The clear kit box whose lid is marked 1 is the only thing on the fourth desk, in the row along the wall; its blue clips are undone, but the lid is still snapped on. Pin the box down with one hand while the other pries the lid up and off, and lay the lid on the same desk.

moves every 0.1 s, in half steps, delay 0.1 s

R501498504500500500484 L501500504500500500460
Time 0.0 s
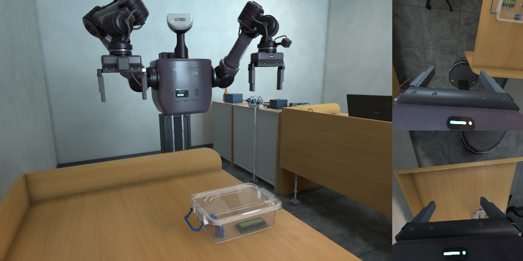C513 R443520444500600500593500538110e406449511 L562517484500600500407500463110e565447561

R492502503489498495500e473502512 L496502499496498503460
R482508500474494489500e424512535 L485506490493496507460
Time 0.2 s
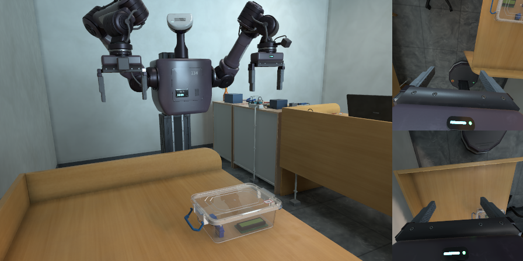C513 R442520444501600497592500538109e403449513 L561518483499600499407499462110e566447561

R474514500459488481500e381540548 L473508481490496513500
R471518496448482477500 L464512475486494516460
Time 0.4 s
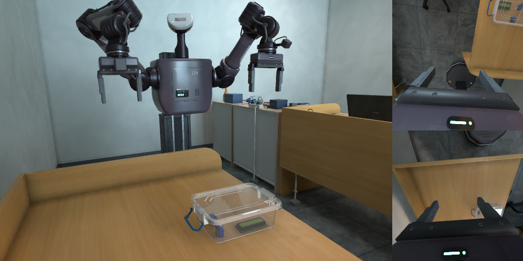C513 R439522444508598482591500542094e389453518 L559519481494600495408493461093e569448561

R479518493449470481500 L461514469484492518460
R489514493455454492500 L463514467484492518460
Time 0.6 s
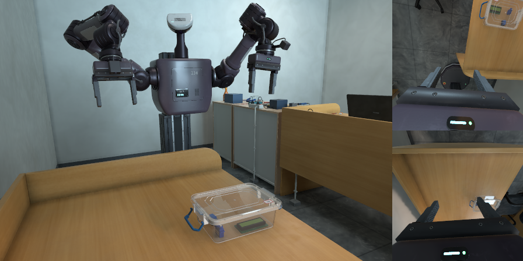C513 R436524443521590462583504556094e375464524 L553521476486598488411483459057e573452561

R497510492458444504500 L467516466485492520460
R497508492461444509500e449610509 L467516466485492520500
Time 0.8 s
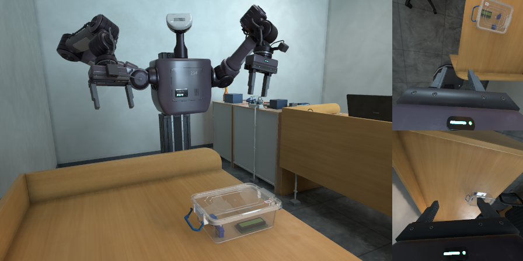C513 R436525442527585455572513568094e367475527 L550522473481597483413476457036e577456561

R497508494465450511500e461624497 L470512472484494518500
R499508494469460510500 L473508477488494514500e527538492
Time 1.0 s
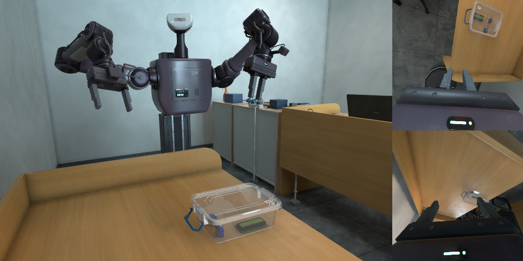C513 R436527440535578448554528579094e363490527 L546524469474594476417466457025e581459561

R503506496473464508500e504638471 L475506481489494512500
R505508495471462510500e515632478 L477508479488494514500
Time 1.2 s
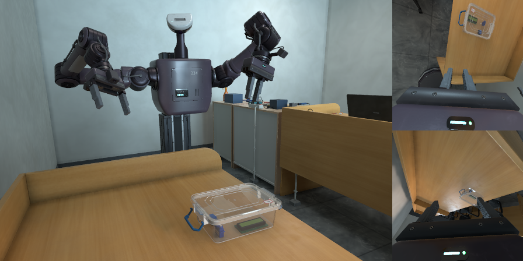C513 R436527440539575446545536582094e363506524 L543524467472592473419462456025e584463560

R503514494466456515500e512602502 L470512474486494516500
R505512491460450518500e507574519 L466512472484494518500e523548489
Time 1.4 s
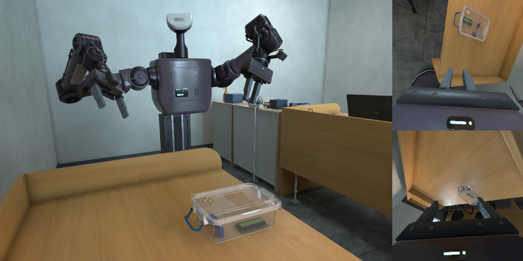C513 R437529438544570444529548583094e365518524 L540526464467589468422455456025e586466560

R509508489456450518500e507560521 L464510471484492518500e524558485
R512508486456450518500 L465512468484492518500e522560485
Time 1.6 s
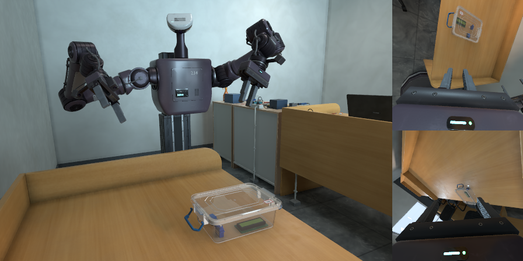C513 R437530437551564442509563577094e365526526 L536527460462584462427447457025e589472558

R516510484454450518500 L465510468485492520500e518560485
R520510483454450520500 L465510468485492520500e514560486
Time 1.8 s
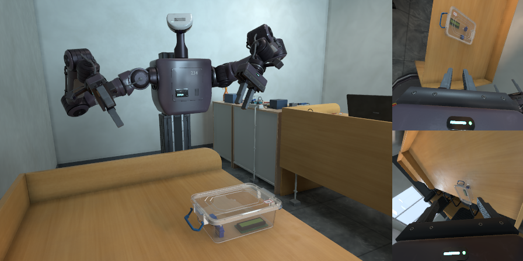C513 R439531435558557442491575565094e366531528 L532529456457579456433439458025e591479557

R522510483455452522500 L465512468484492518500e510560487
R526510480452452521500 L466510470482492519500e508562487
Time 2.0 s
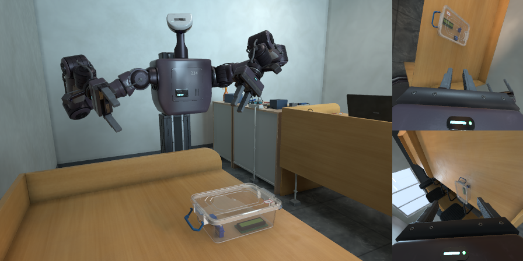C513 R442533432566551445469585543094e367532528 L527530451452571448440431460025e592485555

R527512478452452521500 L466510470482492519500e507562489
R529512478452452521500 L468510470485492520500e500564486
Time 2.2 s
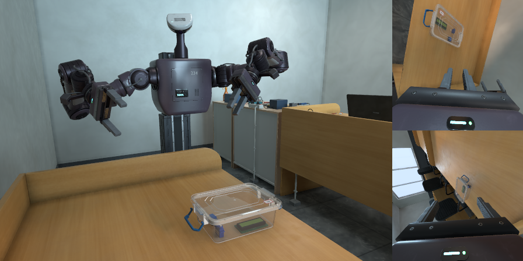C513 R445534429572547449457588520094e366531528 L523532448449564442447424463025e593492554

R533510477452452521500 L466510470485492520500e498568486
R533510477454456520500 L468508470484492518500e494560487
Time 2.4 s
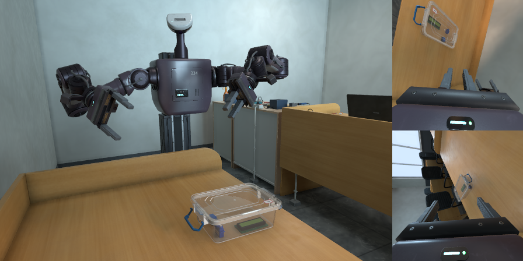C513 R448535427576545453450587501094e366526525 L520533445447558439452420465025e593500553

R530510480458462518500 L472508475486494516500e490556487
R526508480462466515500 L475506477488494514500e488554489
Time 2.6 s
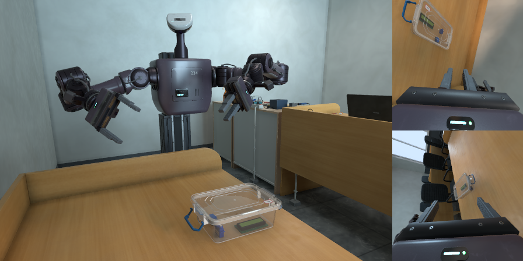C513 R452537423580543459445580475094e366520522 L516534441445550434459414469025e593506552

R529508478462464515500 L473506477486494514500e487550490
R537514475460460518500 L472508475486494516500e483558490
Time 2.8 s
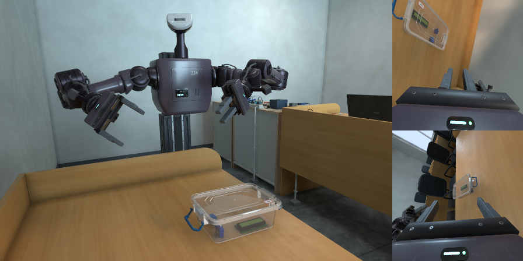C513 R455539420584542464445571456094e369521517 L512535438444544430465411473025e591511551

R545514472456458518500 L470508472486492518500e476564489
R550514469452454517500 L468510470484492518500e470566488
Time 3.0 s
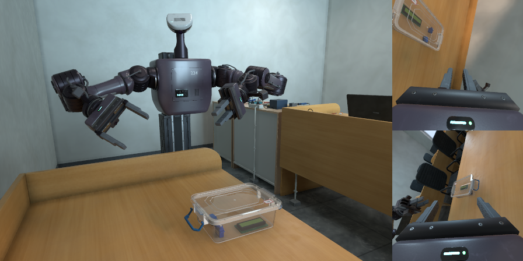C513 R459540417586542469448562441094e375523510 L510536435443538427470408475025e589518550

R552512467452452517500 L468508472482492519500e464570489
R554512466452452519500 L470508472484492518500e462564491
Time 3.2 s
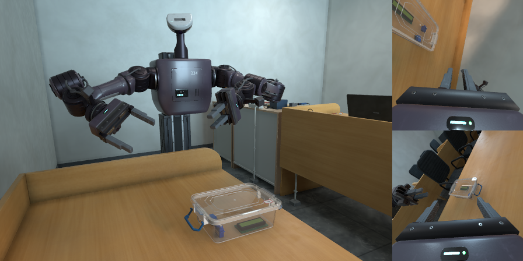C513 R465542413588542478458546422094e383522501 L506537431443529423477405481025e585526549

R550510469454456516500 L472508475486492518500e464548489
R543508472461464511500 L475506479488494516500
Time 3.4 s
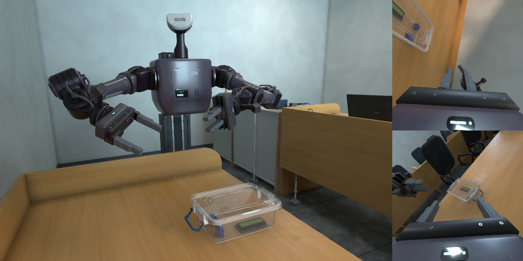C513 R470544409588544486471529409094e393517493 L503538428444521420485402485025e582531548

R539510477467468511500 L478504483487496512500
R536510481473470510500 L482504486489496512500
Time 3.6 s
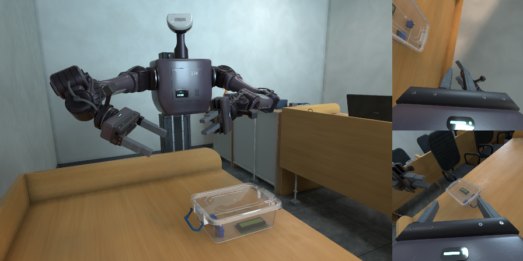C513 R475545406588546492482517403094e403512487 L500539425444515418489401489025e579534547

R528504482477476507500 L487504490491496509500
R520496481478482505500 L489502491493496507500
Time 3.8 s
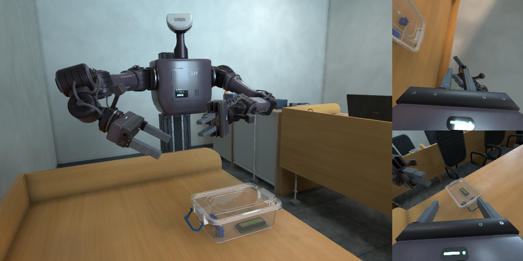C513 R479546402588548497494506400094e417504483 L499539423445509417494400493025e576537547

R513498490483486506500 L489502493495496507500
R504502501
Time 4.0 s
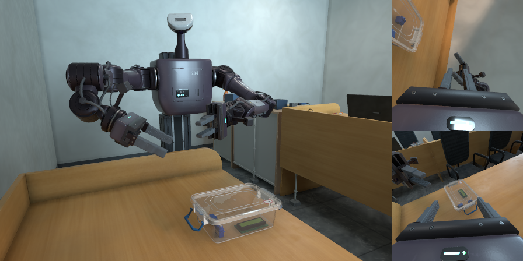C513 R480546401587550499499500400094e422501482 L497540423446507416496400494025e574539547

R501504506498498500500 L498498502
hold
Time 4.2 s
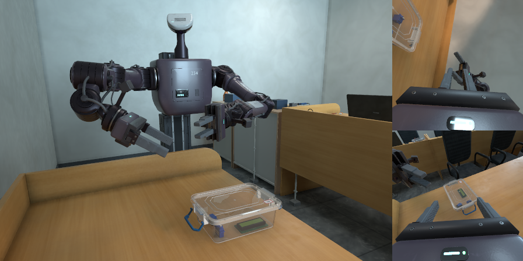C513 R480546401587550499499500400094e422501482 L497540423446507416496400494025e574539546

R503500508
hold
